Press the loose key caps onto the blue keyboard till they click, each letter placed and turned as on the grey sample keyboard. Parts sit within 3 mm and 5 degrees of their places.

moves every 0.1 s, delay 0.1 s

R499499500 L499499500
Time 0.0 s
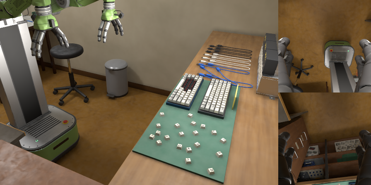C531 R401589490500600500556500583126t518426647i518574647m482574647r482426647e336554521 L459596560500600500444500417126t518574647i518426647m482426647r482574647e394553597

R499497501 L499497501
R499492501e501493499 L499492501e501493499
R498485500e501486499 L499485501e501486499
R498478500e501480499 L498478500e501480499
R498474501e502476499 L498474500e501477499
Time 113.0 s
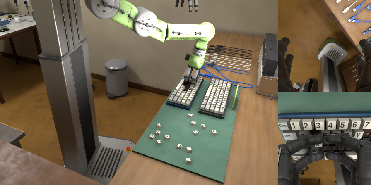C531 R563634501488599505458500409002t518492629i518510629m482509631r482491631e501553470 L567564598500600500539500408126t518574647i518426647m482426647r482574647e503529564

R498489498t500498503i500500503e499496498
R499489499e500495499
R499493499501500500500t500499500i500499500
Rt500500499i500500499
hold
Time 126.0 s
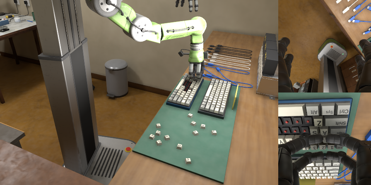C531 R572631506513599494543500590003t518491631i518510631m482509631r482491631e496559474 L567564598500600500539500408126t518574647i518426647m482426647r482574647e503529564

R495496480500484500500t500492500m500508500r500492500
R492496467500480501500
R490497458500480501500
R488499453500480501500
R488500453500480501500
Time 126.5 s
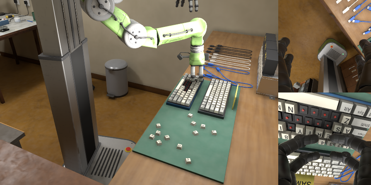C531 R569630494513599498518500598018t518483631i518517631m482517631r482483631e489565466 L567564598500600500539500408126t518574647i518426647m482426647r482574647e503529564

R488500454500480501500
R489500454499480501500
R488501453499480501500
R487501453499480501500
R487501453499480501500
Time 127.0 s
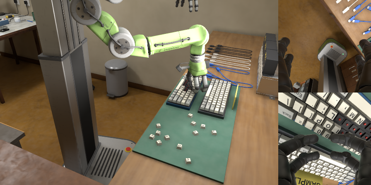C531 R564630470512599502482500598019t518482631i518517631m482518631r482483631e480569455 L567564598500600500539500408126t518574647i518426647m482426647r482574647e503529564

R487502454499480501500
R487502453499479501500
R486502454499479501500
R487502454499480501500
R486503453498480501500
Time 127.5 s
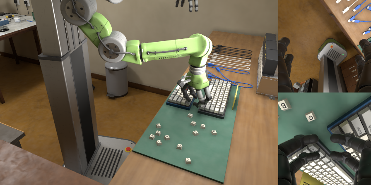C531 R557631446509599506447500585019t518482631i518517631m482518631r482482631e474570448 L567564598500600500539500408126t518574647i518426647m482426647r482574647e503529564

R486502453498480501500
R485503453498480501500
R485504453499479500500
R486503453499479500500
R486503452498480501500
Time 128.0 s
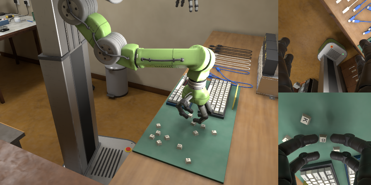C531 R550633422505600507420500560019t518482631i518517631m482518631r482482631e473570441 L567564598500600500539500408126t518574647i518426647m482426647r482574647e503529564

R485504452498480501500
R485504452498480500500
R485505453498480500500
R486504453498479500500
R486505457499479500500
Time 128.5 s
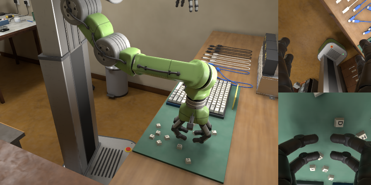C531 R543635397503600507404501528019t518482631i518517631m482518631r482482631e476567433 L567564598500600500539500408126t518574647i518426647m482426647r482574647e503529564

R488505466498480500500
R491506478498481500500
R495504489498488500500
hold
hold
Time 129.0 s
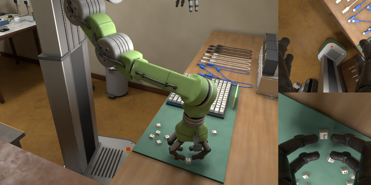C531 R538638381500600506400501496019t518482631i518517631m482518631r482482631e478565426 L567564597500600500539500408126t518574647i518426647m482426647r482574647e503529564

R499499501500500500500
hold
R499499500
Rt500504500i500497500m500497500r500503500
R499503500t500507500i500494500m500495500r500505500
R500506500m500495500r500505500
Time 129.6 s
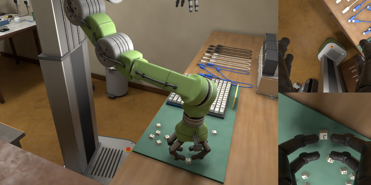C531 R538638381500600505400501495016t518484631i518516631m482517631r482484631e478565426 L567564598500600500539500408126t518574647i518426647m482426647r482574647e503529564

R500505500i500494500m500495500r500505500
Rt500498500i500499500m500495500r500505500
Ri500499499m500495500r500505500
Rm500495500r500505500
Rm500495500r500505500
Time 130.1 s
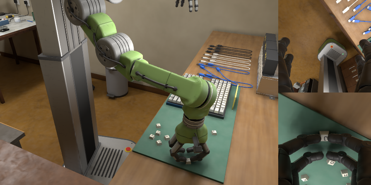C531 R538640381500600505400501495010t518487631i518513631m482509631r482491631e479565426 L567564598500600500539500408126t518574647i518426647m482426647r482574647e503529564

Rt500502499i500498499m500498499r500501499
Rt500503498i500495498m500497497r500503497
hold
Rt500504499i500494498m500497498r500504498
Rr500503499
hold
R499499500
R499497500
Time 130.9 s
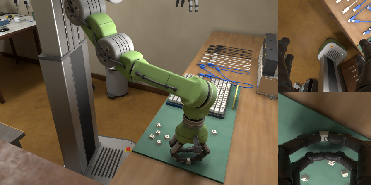C531 R538640381500600505400501495009t518487631i518512631m482507630r482494630e479565426 L567564598500600500539500408126t518574647i518426647m482426647r482574647e503529564

R499494500
R499492500
R499492500
R499494500
hold
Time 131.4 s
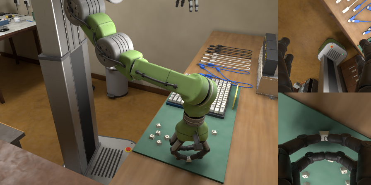C531 R538637381501600505400501495009t518487631i518512631m482506630r482494630e478565426 L567564598500600500539500408126t518574647i518426647m482426647r482574647e503529564

hold
hold
hold
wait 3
R502497509500508500500
R505494518500517500500
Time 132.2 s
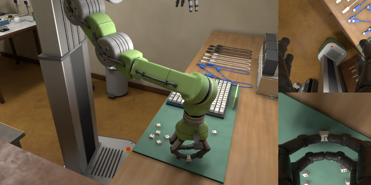C531 R538636382500600505400501496009t518487631i518512631m482506630r482494630e478565426 L567564598500600500539500408126t518574647i518426647m482426647r482574647e503529564

R507492529500520500500
R507492535501520500500
R507494539501520500500
R508495539501521500500
R509495538501520500500
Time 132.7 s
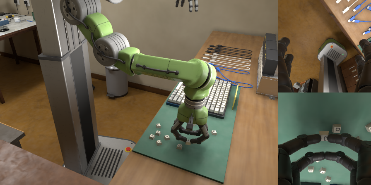C531 R542633398502600505405501532009t518487631i518512631m482506630r482494630e475567434 L567564598500600500539500408126t518574647i518426647m482426647r482574647e503529564

R509495538501520500500
R508496538500520499500
R507496537500520499500
R507496537501520499500
R508496537501521500500
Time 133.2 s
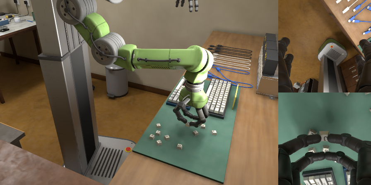C531 R547631418505600503423501564009t518487631i518512631m482506630r482494630e472570441 L567564598500600500539500408126t518574647i518426647m482426647r482574647e503529564

R507497537501521500500
R508497537501520499500
R507498536501520499500
R507497536501520499500
R506497536501520500500
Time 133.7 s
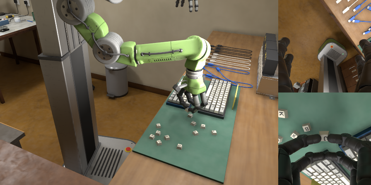C531 R552630437506600502451502587009t518487631i518512631m482506630r482494630e471571446 L567564598500600500539500408126t518574647i518426647m482426647r482574647e503529564

R506498536501520500500
R506498536501521499500
R506498536501521499500
R506499536501520499500
R506499536501520500500
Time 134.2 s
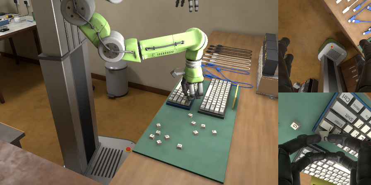C531 R555629457507600500486501599009t518487631i518512631m482506630r482494630e473571451 L567564598500600500539500408126t518574647i518426647m482426647r482574647e503529564

R505499535501520500500
R505499535501520499500
R504500534500520499500
R503501531500520499500
R502502524501520500500
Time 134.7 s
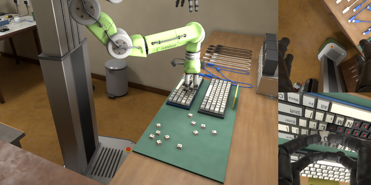C531 R558629475507600496522502597009t518487631i518512631m482506630r482494630e478570457 L567564598500600500539500408126t518574647i518426647m482426647r482574647e503529564

R501504515501519500500
R500508506501512500500
R499511501500505499500
R499508499
hold
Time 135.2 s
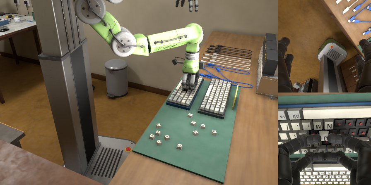C531 R559633481506600495544502590009t518487631i518512631m482506630r482494630e481569460 L567564598500600500539500408126t518574647i518426647m482426647r482574647e503529564

hold
hold
R499500499501499500500t500502499i500497498m500499499r500501499
Rt500501500i500499500m500499500r500501500
R498500498t500499500i500501500m500501500r500499500
Rt500498500i500502500m500502500r500498500
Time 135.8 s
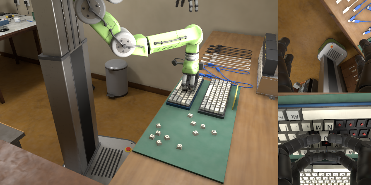C531 R559634481507600496543501590009t518487632i518512631m482507630r482493630e481570459 L567564598500600500539500408126t518574647i518426647m482426647r482574647e503529564

R499499499t500495500i500505500m500507500r500492500
Rt500497499i500503499m500507500
Rt500499500i500501500
Rt500501500
Rt500505500i500497500m500497501r500502501
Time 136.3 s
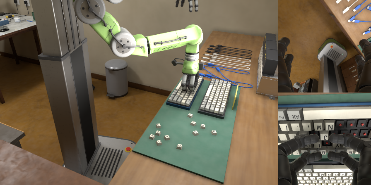C531 R559633481507600496543501590016t518484631i518516630m482513630r482486630e481570459 L567564598500600500539500408126t518574647i518426647m482426647r482574647e503529564

R499496499t500507500i500495500m500496501r500504501
R499493499500500499500t500506499i500495499m500495500
R500493498499500496500t500501499i500497499m500498499r500502499
R501496498499500494500t500503498i500495497m500495497r500505497
R501499498t500499500i500499500m500499500r500502499
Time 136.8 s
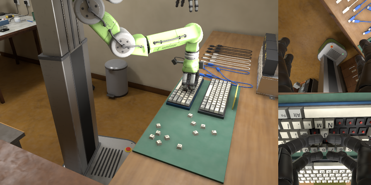C531 R559632480509599495543500590004t518490631i518511630m482510631r482489631e480570459 L567564598500600500539500408126t518574647i518426647m482426647r482574647e503529564

R500500499t500502499i500497499m500496499r500504499
R499501499t500503498i500495498m500494498r500506498
R499501500t500500501i500501501m500501501r500499501
R499501500
R499501499i500503502
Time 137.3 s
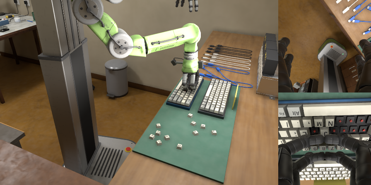C531 R560632480512599495543499590000t518492629i518507629m482506629r482493629e479571459 L567564598500600500539500408126t518574647i518426647m482426647r482574647e503529564

hold
hold
hold
hold
R499507500499499499500
R499513500
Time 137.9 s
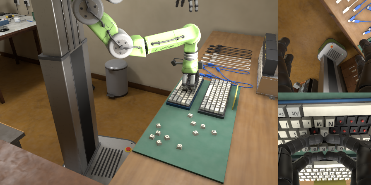C531 R560632480513599495543499591003t518491631i518509630m482509631r482491630e479571459 L567564598500600500539500408126t518574647i518426647m482426647r482574647e503529564

R499510500
R498506499
R498498499i500501502
R498490499i500501503
R499489499t500498502i500501502
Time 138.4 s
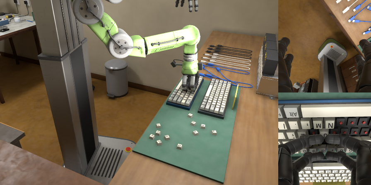C531 R560633480513599494542500591002t518491630i518509630m482509631r482491630e479571459 L567564598500600500539500408126t518574647i518426647m482426647r482574647e503529564

Rt500499500i500500501
Ri500500499
R498499499t500501499
hold
hold
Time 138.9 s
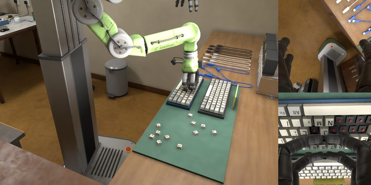C531 R560631480513599494542500591003t518490631i518509631m482509631r482491630e478571459 L567564598500600500539500408126t518574647i518426647m482426647r482574647e503529564

hold
R499500498
hold
R499499499
hold
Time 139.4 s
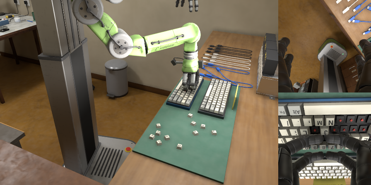C531 R560631480513599494542500591003t518491630i518509630m482509631r482491630e478571459 L567564598500600500539500408126t518574647i518426647m482426647r482574647e503529564

hold
R496497488500500501500t500494500i500506500m500506500r500494500
R493495474500499501500t500491500i500508500m500509500r500491500
R489496459500499501500
R487498450501499501500
R486500446501499501500i500502500
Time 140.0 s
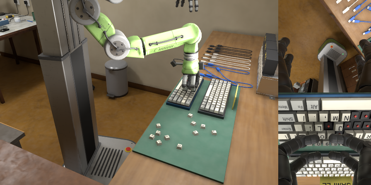C531 R558630471512599494541500591017t518483630i518516630m482516630r482484630e475572456 L567564598500600500539500408126t518574647i518426647m482426647r482574647e503529564

R486500445500499501500
R486501445499499502500
R486502445500499502500
R487503445500499501500
R486504445500499501500
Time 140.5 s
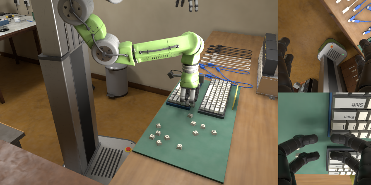C531 R551630442510599496539500592020t518482630i518518631m482518631r482482630e468573448 L567564598500600500539500408126t518574647i518426647m482426647r482574647e503529564

R486505444499499501500
R486505444499499502500
R486506445499498502500
R486506445
R486508447500499501500
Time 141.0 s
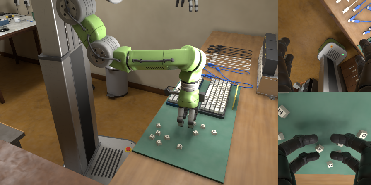C531 R544633414508600497537500593020t518482630i518518631m482518631r482482630e467573443 L567564598500600500539500408126t518574647i518426647m482426647r482574647e503529564

R488508450500499501500
R491508461499499502500
R493507475499499502500
R496504488
hold
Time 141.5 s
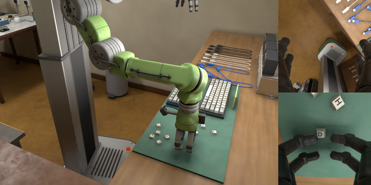C531 R539637392505600498535500594020t518482630i518518631m482518631r482482630e471572435 L567564597500600500539500408126t518574647i518426647m482426647r482574647e503529564

hold
R499499500
hold
hold
R499504500t500506500i500495500m500495500r500505500
R499507501
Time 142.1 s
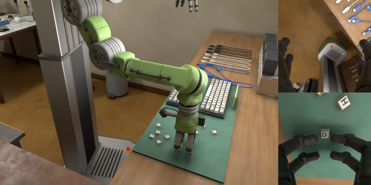C531 R538638391505600497534501594020t518482630i518518631m482518631r482482630e471572435 L567564598500600500539500408126t518574647i518426647m482426647r482574647e503529564

Ri500495500m500495500
R499501500t500503500i500495500m500495500r500505500
Rt500502500i500495500m500495500r500505500
R499500500t500498500i500500499m500495500
Ri500500499m500495500r500505500
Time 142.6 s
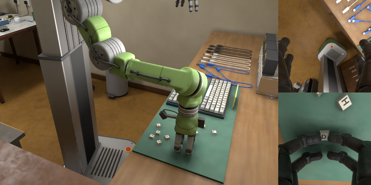C531 R539639391505600497534501594009t518488631i518513631m482511631r482489630e471572435 L567564598500600500539500408126t518574647i518426647m482426647r482574647e503529564

Rm500495500r500505500
Rr500505500
Rt500503499i500497499m500498498r500502498
Rt500505499i500495498m500496497r500503497
Ri500495498r500503497
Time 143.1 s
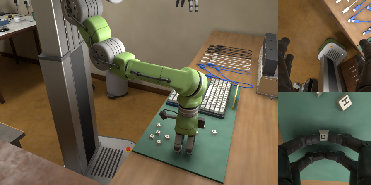C531 R539640391505600497535501594011t518486630i518513630m482506631r482493631e471572435 L567564598500600500539500408126t518574647i518426647m482426647r482574647e503529564

hold
hold
R499497500t500503498
R499494500
R499492500
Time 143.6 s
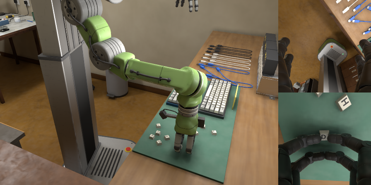C531 R538639391505600497534501594009t518488631i518513631m482506630r482493630e471572435 L567564598500600500539500408126t518574647i518426647m482426647r482574647e503529564

R499492500
R499494500
hold
R500499499501500500500
R500500499
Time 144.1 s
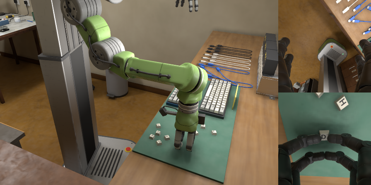C531 R538636391505600497535501594009t518487631i518513631m482506630r482493630e471572435 L567564598500600500539500408126t518574647i518426647m482426647r482574647e503529564

hold
hold
hold
R498499501
hold
hold
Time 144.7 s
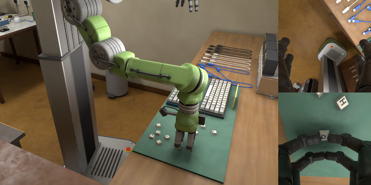C531 R538636391505600498535500594009t518487631i518513631m482506630r482493630e471571435 L567564598500600500539500408126t518574647i518426647m482426647r482574647e503529564

hold
R501497507500492500500
R503495514500484500500
R505494522500480500500
R506494526500480500500
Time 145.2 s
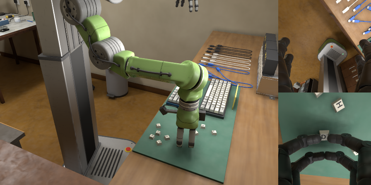C531 R539635395505600499521500598009t518487631i518513631m482506630r482493630e471572436 L567564598500600500539500408126t518574647i518426647m482426647r482574647e503529564

R506495528500480500500
R506496529500480500500
R506496529500480499500
R505497529501480500500
R505497528501480500500
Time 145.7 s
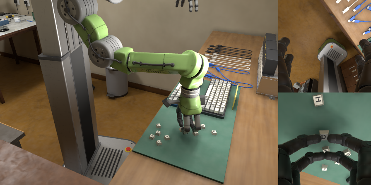C531 R543633410505600500484501599009t518487631i518513631m482506630r482493630e469572441 L567564598500600500539500408126t518574647i518426647m482426647r482574647e503529564

R506496528501480500500
R505497529500480500500
R505497528500480500500
R504497528501480500500
R504497528501480500500
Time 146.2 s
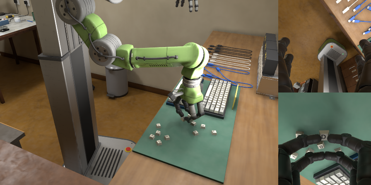C531 R546632425504600502450501587009t518487631i518513631m482506630r482493630e469572444 L567564598500600500539500408126t518574647i518426647m482426647r482574647e503529564

R504497528501480500500
R504498527501480499500
R504498527501480499500
R503498527500480500500
R503497527500480500500
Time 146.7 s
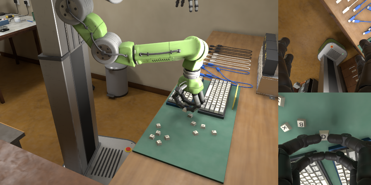C531 R549631440504600504422500563009t518487631i518513631m482506630r482493630e469571447 L567564598500600500539500408126t518574647i518426647m482426647r482574647e503529564

R503498527500480500500
R504498527501480500500
R504498526501480500500
R503498526501480500500
R503498526500480500500
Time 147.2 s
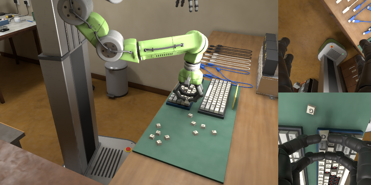C531 R551630454501600505405500531009t518488631i518513631m482506630r482493630e472570449 L567564598500600500539500408126t518574647i518426647m482426647r482574647e503529564

R503498526500480500500
R503498526500480500500
R503498525501480500500
R502498525501481500500
R503498525501481499500
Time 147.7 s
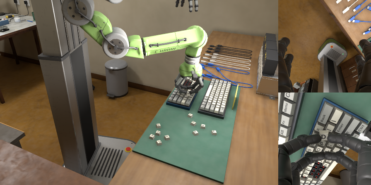C531 R553629468499600505400499495009t518488631i518513631m482506630r482493630e476568453 L567564598500600500539500408126t518574647i518426647m482426647r482574647e503529564

R503499524500480499500
R503499524500480500500
R503499524501480500500
R503499524501480500500
R503499524500480500500
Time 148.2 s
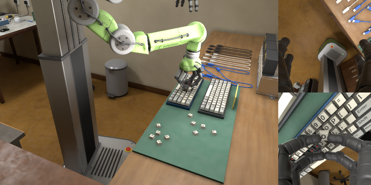C531 R555629481498600504408500460009t518488631i518513631m482506630r482493630e481566458 L567564598500600500539500408126t518574647i518426647m482426647r482574647e503529564

R503499524500480500500
R503500523501480500500
R503500523501480500500
R503500523500480500500
R504500522500480500500
